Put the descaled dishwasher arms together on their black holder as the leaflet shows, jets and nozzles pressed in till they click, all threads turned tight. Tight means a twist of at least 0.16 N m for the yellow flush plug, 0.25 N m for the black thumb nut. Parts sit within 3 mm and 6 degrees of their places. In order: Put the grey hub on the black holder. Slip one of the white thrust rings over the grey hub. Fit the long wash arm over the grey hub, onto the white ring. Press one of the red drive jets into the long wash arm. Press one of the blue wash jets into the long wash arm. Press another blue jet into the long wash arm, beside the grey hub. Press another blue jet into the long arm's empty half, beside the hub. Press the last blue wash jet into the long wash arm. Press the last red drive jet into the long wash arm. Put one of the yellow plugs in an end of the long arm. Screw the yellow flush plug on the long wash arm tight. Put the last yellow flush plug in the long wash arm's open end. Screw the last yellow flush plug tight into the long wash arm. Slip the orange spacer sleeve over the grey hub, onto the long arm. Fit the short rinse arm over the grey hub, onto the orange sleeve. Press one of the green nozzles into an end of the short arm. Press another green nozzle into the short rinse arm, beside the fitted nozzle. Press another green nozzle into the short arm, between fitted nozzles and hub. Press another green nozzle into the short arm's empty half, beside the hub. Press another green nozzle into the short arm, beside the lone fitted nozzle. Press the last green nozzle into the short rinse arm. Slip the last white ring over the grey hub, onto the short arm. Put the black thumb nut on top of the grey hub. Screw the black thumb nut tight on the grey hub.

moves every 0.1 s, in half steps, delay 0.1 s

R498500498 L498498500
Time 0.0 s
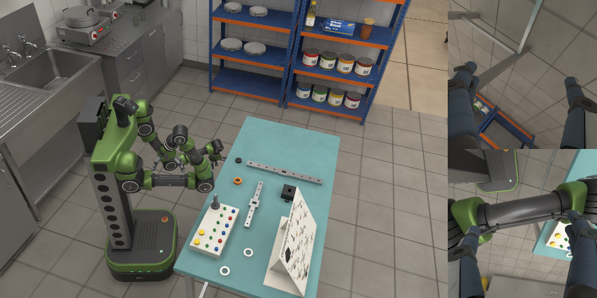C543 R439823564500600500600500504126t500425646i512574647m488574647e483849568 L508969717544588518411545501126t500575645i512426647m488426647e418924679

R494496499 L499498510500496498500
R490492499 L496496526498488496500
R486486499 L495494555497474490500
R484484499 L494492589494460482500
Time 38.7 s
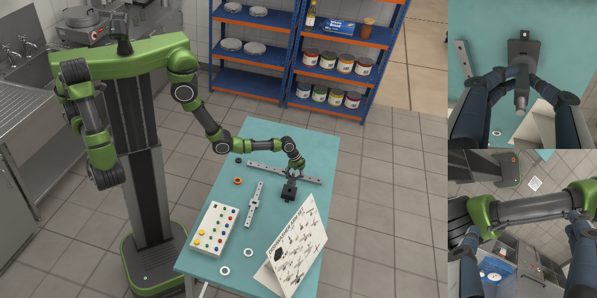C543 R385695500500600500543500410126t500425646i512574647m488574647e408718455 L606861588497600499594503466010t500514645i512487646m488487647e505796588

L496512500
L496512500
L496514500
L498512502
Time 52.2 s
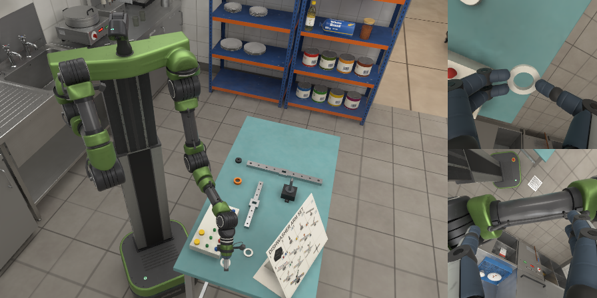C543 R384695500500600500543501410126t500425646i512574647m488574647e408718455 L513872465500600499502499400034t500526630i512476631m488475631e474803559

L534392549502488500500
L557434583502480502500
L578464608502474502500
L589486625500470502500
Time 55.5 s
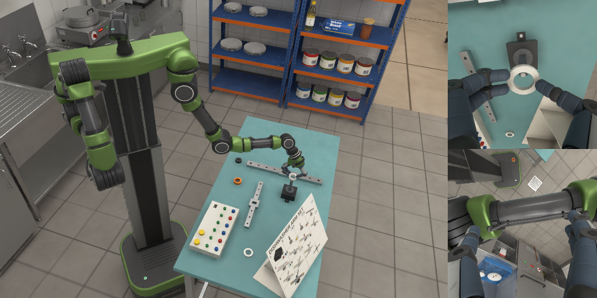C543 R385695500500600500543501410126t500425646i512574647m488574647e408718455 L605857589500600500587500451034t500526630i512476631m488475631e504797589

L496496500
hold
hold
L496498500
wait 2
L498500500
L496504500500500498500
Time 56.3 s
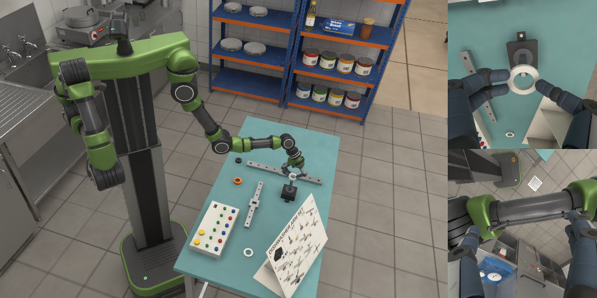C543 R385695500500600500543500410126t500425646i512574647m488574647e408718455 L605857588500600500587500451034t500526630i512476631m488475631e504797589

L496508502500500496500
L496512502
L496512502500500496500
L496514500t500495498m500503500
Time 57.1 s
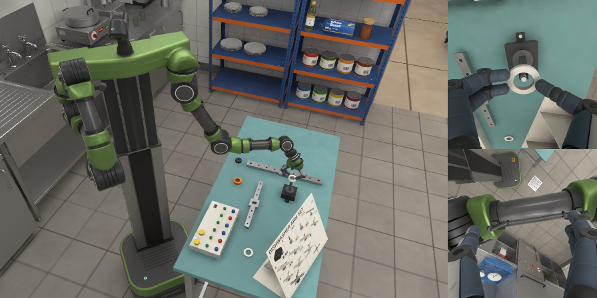C543 R385695500500600500543500410126t500425646i512574647m488574647e408718455 L605861588502600500587498451034t500526630i512476631m488475631e503797589

L496512502
L496514502
L496514500
L498514500
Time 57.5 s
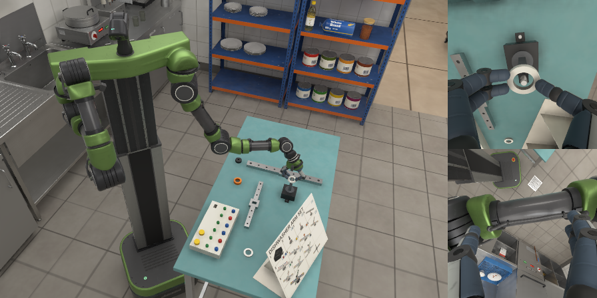C543 R385695500500600500543501410126t500425646i512574647m488574647e408718455 L605864589502600500587498451034t500526630i512476631m488475632e503797589

L498512500
L498512500
L498512500
L498512500
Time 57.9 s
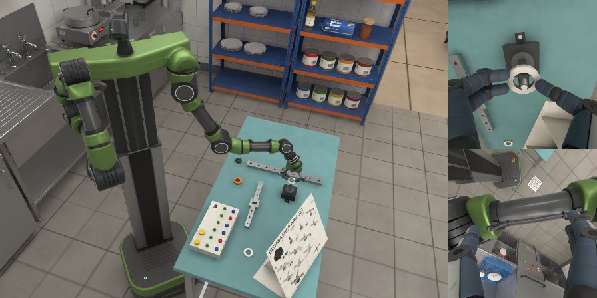C543 R385695500500600500543500410126t500425646i512574647m488574647e408718455 L605866589502600500587498451034t500526630i512476631m488475632e503797589

L496514502
L496512502
L496512502
L498512500
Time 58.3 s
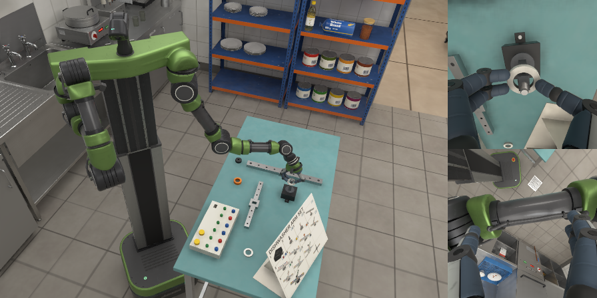C543 R385695500500600500543500410126t500425646i512574647m488574647e408718455 L605869589503600500587498451034t500526630i512476631m488475632e503797589

L498514500
L498514500
L496514500
L496514500
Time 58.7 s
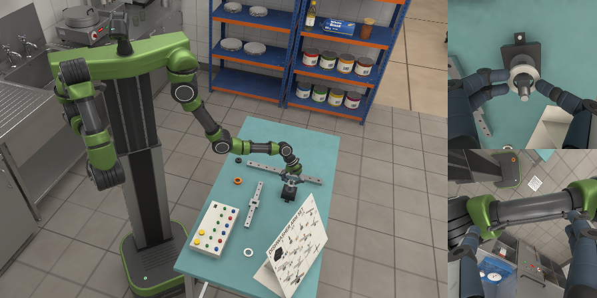C543 R385695500500600500543500410126t500425646i512574647m488574647e408718455 L605871589503600500587498451034t500526630i512476631m488475632e504797589

L496512500
L496512502
L496514502
L498514502
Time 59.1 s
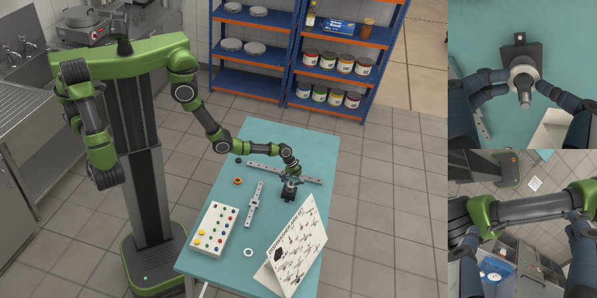C543 R385695500500600500543500410126t500425646i512574647m488574647e408718455 L605873588503600500587498451034t500526630i512476631m488475632e505796589

L498514500
L498512500
L498512500
L496512500
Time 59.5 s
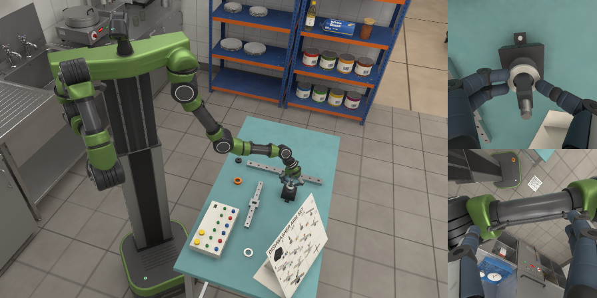C543 R385695500500600500543500410126t500425646i512574647m488574647e408718455 L605876589502600500587498451034t500526630i512476631m488475632e506796589

L498512500
L498512500
L498512500
L496514500
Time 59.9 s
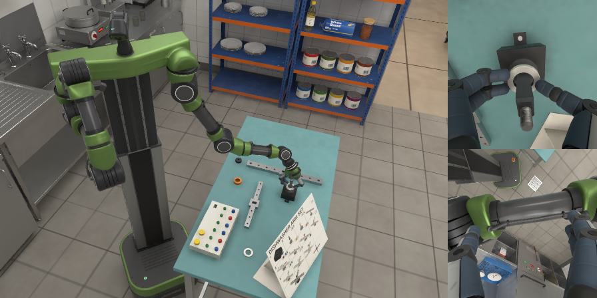C543 R385695500500600500543500410126t500425646i512574647m488574647e408718455 L605879589503600500587498451034t500526630i512476631m488475632e507795589

L496514502
L496514502
L498512502
L498512500
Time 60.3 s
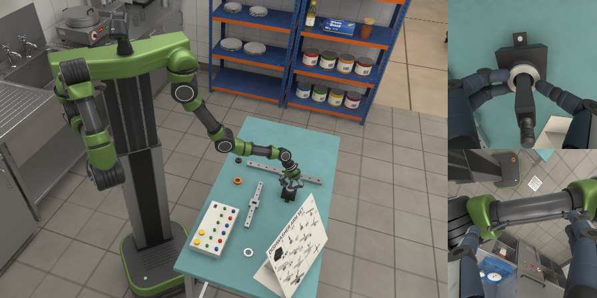C543 R385695500500600500543500410126t500425646i512574647m488574647e408718455 L605881589503600500587498451034t500526630i512476631m488475632e508795589

L498508500
hold
hold
hold
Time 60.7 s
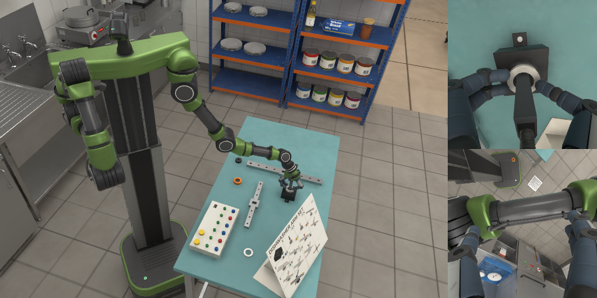C543 R384695500500600500543500410126t500425646i512574647m488574647e408718455 L605883589503600500587498451034t500526630i512476631m488475631e509794590

hold
Lt500497499i500502500m500502499
L496498500t500499500i500501500m500501500
Lt500501500i500499500m500499500
L496494500t500503500i500497500m500497500
L498486502t500505500i500495500m500495500
L498476502t500507501i500493500m500493500
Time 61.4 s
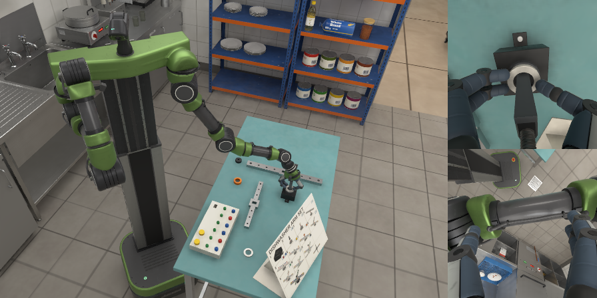C543 R385695500500600500543501410126t500425646i512574647m488574647e408718455 L605883588502600500587498451036t500527630i512475631m488474631e508794589

L498464502t500508505i500491505m500491505
L496458498500502500500
L489462493500512500500
L481472484502524500500
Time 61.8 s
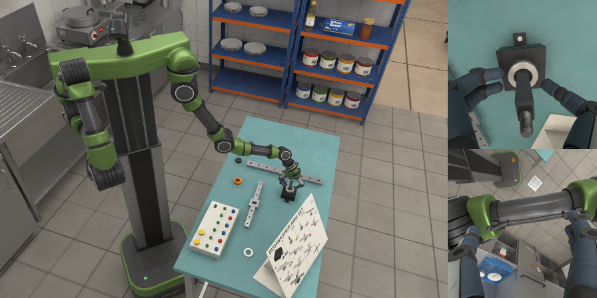C543 R385695500500600500543501410126t500425646i512574647m488574647e408718455 L605878589503600500587498451054t500536634i512465635m488464635e506795589

L469480471502546500500m500501500
L458486459502564502500
L452492452500576502500
L449494448500582502500
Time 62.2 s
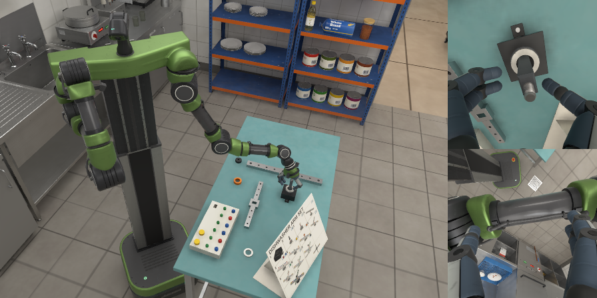C543 R385695500500600500543500410126t500425646i512574647m488574647e408718455 L601875585503600501576499434056t500537635i512464636m488464636e503797589

L447496446500586502500
L445498445500586502500
L445498445500586502500
L445498445500586502500
